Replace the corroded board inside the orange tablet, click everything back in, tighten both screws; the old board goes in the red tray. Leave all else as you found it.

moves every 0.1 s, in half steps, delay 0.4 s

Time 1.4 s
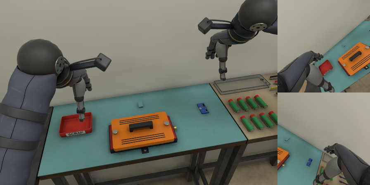C540 R555589384500600500493500600096t515488623i521606624m504606625r487607622l472604602e635561355 L458592354500600500506500400096t515512623i521394624m504394625r487393622l472396602e438594271

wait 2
L502502501
L507506503
L511510504501502498500
L516514506501502496500
L521516509501502496500
Re502500500 L528518512501504496500e500510508
L534520513501504496500e499518513
Re500500500 L541522515501506496500e500518518
L547526518501508494500e499518521
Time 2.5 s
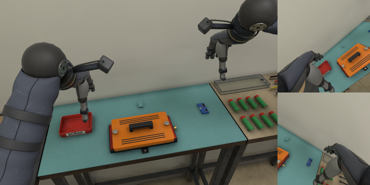C540 R554589385500600500493500600096t515488623i521606624m504606625r487607622l472604602e635561355 L460594355502600501506501400096t515512623i521394624m504394625r487393622l472396602e438595272

L554524518503508493500e499518523
L559524517503510495500e499514523
L568522517503512495500e500510527
L573520513501514496500e501506531
L577520513501514496500e504500536
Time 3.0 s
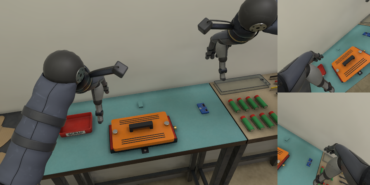C540 R555589385500600500493500600096t515488623i521606624m504606625r487607622l472604602e635561355 L468599358505600501502501400096t515512623i521394624m504394625r487393622l472396602e438599276

L578518508501514498500e504498536
L577516504502516500500e504494534
L576516500502516501500e506486534
L573516495500514502500e505482532
Re500498500 L570516492500514502500e507478529
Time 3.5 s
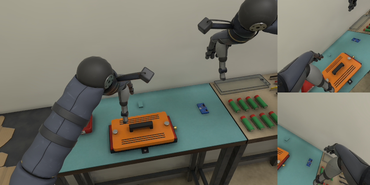C540 R554589385500600500493500600096t515488623i521606624m504606625r487607622l472604602e635561355 L488606363510599502490503401096t515512623i521394624m504394625r487393622l472396602e438601284

Re500500498 L565516489501514504500e506478527
Re500502498 L556514487501514504500e508476525
L550514484499512504500e507476521
L541514484499510506500e507476519
L536514485499508506500e506474515
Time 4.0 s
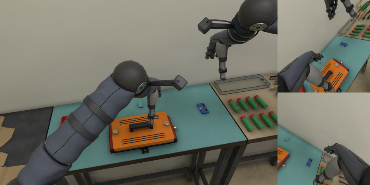C540 R555589385500600500493500600096t515488623i521606624m504606625r487607622l472604602e635561355 L508610363509600501476503403096t515512623i521394624m504394625r487393622l472396602e440598293

L528512487499506504500e505478511
L520510487499506504500e503480505
L516508490e503482503
L512506491500504502500e505486503
L507504494500502502500
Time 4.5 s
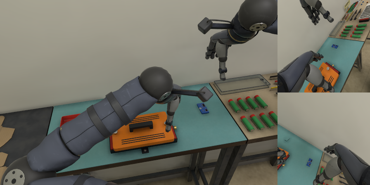C540 R555589385500600500493500600096t515488623i521606624m504606625r487607622l472604602e635561355 L520614359503600500466502406096t515512623i521394624m504394625r487393622l472396602e442591299

hold
hold
hold
hold
R499502496497500503500
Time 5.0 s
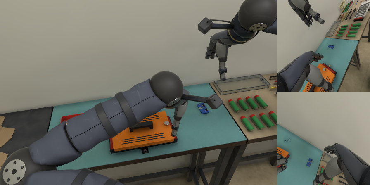C540 R555589385500600500493500600096t515488623i521606624m504606625r487607622l472604602e635561355 L524616357500600500462500407096t515512623i521394624m504394625r487393622l472396602e443587300

R494504493494500510500
R489506488491500514500e513502501
R483508481486500520500e516498498
R479510474479502525500e520502499
R476508469475502533500e525508500
R473504463470504538500e529508501
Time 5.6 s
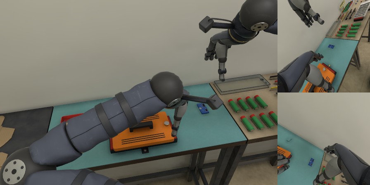C540 R553590384496600497493503600096t515488623i521606624m504606625r487607622l472604602e635562355 L524617357500600500463500407096t515512623i521394624m504394625r487393622l472396602e443587301

R471500457463508542500e533508500
R470492450455510546500e535510500
R469480446448514551500e540512497
R471466445441518553500e542514496
R475452446433522555500e546514495
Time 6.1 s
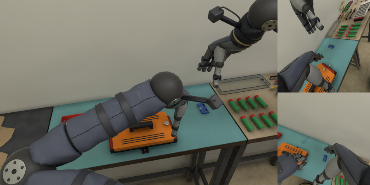C540 R546591375468592476492523597096t515488623i521606624m504606625r487607622l472604602e641563355 L524616357500600500463500407096t515512623i521394624m504394625r487393622l472396602e443587300

R482438451425526557500e548516495
R489426462417528557500e552518492
R498414476408532555500e551520490
R511406493400534555500e553520488
R524402515394536554500e556522485
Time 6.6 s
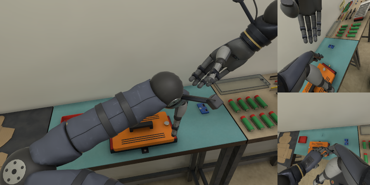C540 R537581359427544447485565574096t515488623i521606624m504606625r487607622l472604602e651566355 L524616357500600500463500407096t515512623i521394624m504394625r487393622l472396602e443587300

R538406538387536554500e556524483
R551418560383536552500e555526481
R564436577379536551500e555526479
R576456587378534550500e552524475
R582478587382532547500
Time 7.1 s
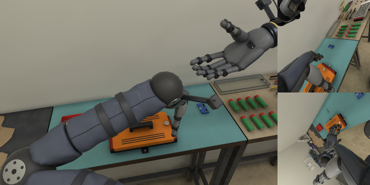C540 R537557357411468467462591516096t515488623i521606624m504606625r487607622l472604602e665570351 L524616357500600500463500407096t515512623i521394624m504394625r487393622l472396602e443587300

R586502584385530546500
R586526578389530545500
R589550571391532542500e541520472
R588570559392532540500e538518470
R586588543396534537500e538516468
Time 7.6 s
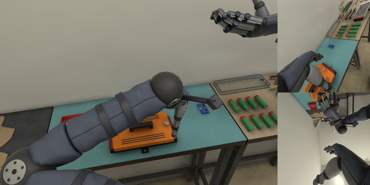C540 R558541383441446560419534452096t515488623i521606624m504606625r487607622l472604602e679575345 L524617357500600500463500407096t515512623i521394624m504394625r487393622l472396602e443587300

R584600525401534534500e535514467
R579606506405536531500e532516470
R573610489409536526500e530514470
R568608474415536522500e526506469
R563604462420536517500e524508472
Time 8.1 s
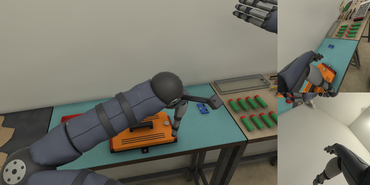C540 R583561400476514596409462483096t515488623i521606624m504606625r487607622l472604602e690580337 L524617357500600500463500407096t515512623i521394624m504394625r487393622l472396602e443587300

R558594451427534513500e522508472
R553586444432532510500
R547574439440530508500
R541564441448526504500
R534554443453522503500
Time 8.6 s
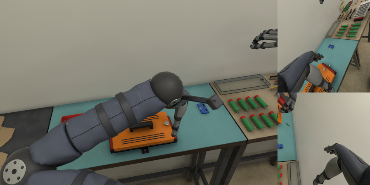C540 R602592393493578562424455548096t515488623i521606624m504606625r487607622l472604602e698584329 L524617357500600500463500407096t515512623i521394624m504394625r487393622l472396602e443587300

R529544448459520501500
R524534455467518500500
R520526462475514498500
R514518472481508498500
R508510484487506499500
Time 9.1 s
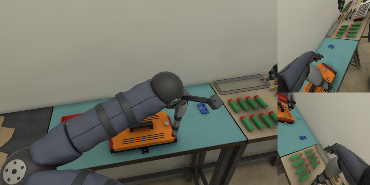C540 R614611376498598518443484580096t515488623i521606624m504606625r487607622l472604602e703586322 L524616357500600500463500407096t515512623i521394624m504394625r487393622l472396602e443587301

R504504493
hold
hold
hold
B496500505
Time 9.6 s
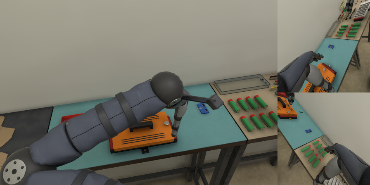C540 R618617367500600500451500587096t515488623i521606624m504606625r487607622l472604602e705587320 L524616357500600500463500407096t515512623i521394624m504394625r487393622l472396602e443587301

B486500517
B473499534
B461498550
R496494491 L496496491 B452497562
B446497567
R500500500500498500500 B444497569
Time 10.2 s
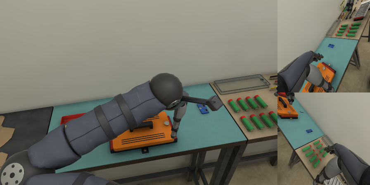C540 R616617367500600500449500586096t515488623i521606624m504606625r487607622l472604602e704587319 L522617354500600500464500407096t515512623i521394624m504394625r487393622l472396602e442587296

B446497566
B453497560
B462498547
R501502504 B474499531
L501502506 B487499514
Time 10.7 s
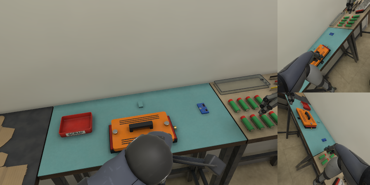C540 R598616349500600500433500575096t515488623i521606624m504606625r487607622l472604602e691587321 L508617319500600500483500401096t515512623i521394624m504394625r487393622l472396602e442587240

L502502508 B500500509
R501502506500502500500 B510500516
R497502505 B517500532
B523501547
L497500497 B529501560
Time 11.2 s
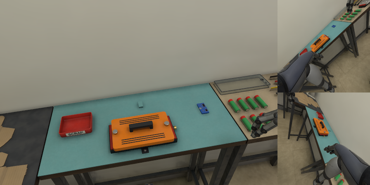C540 R585616331500600500421500561096t515488623i521606624m504606625r487607622l472604602e683587320 L502616284500600501501501400096t515512623i521394624m504394625r487393622l472396602e449587201

B534502567
R496502501 B537502573
B539502576
R498500499500498500500 L498500499 B539502575
B536502573
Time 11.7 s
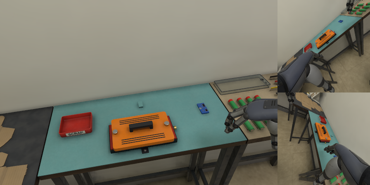C540 R566616338500600500414500551096t515488623i521606624m504606625r487607622l472604602e664587340 L490616281500600500514500401096t515512623i521394624m504394625r487393622l472396602e447587193

R502498500500500500500 B533502567
B529502557
B523501545
L502500501 B516501531
B508500516
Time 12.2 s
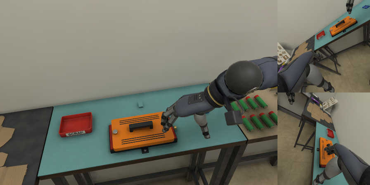C540 R522617344500600500403500526096t515488623i521606624m504606625r487607622l472604602e618587372 L464617269500600500540500408096t515512623i521394624m504394625r487393622l472396602e448587172

R506498501 L504498501 B503500500
B503500485
B507500471
L499502504 B511500459
R499502504 B514500448
